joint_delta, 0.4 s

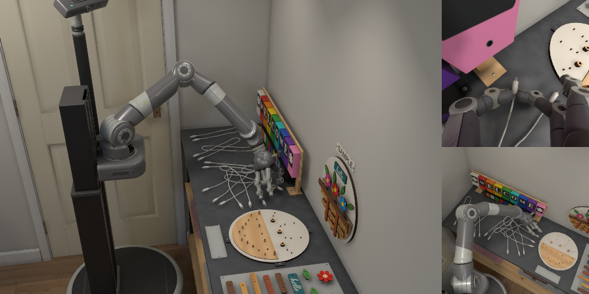R joints -33 59 -50 96 21 22 114, 738 -156 887, 36 -49 -80, -72 -69 10, 4, tips 0 -16 159, 30 97 176, 0 11 161, -30 96 175. Torso joints 764. Base. Camera 215 -1890 2144, 13 85 -50, 99 -16 -1

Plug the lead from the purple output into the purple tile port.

R509450526539492458455496t500510494i500498500m500485491r500498502
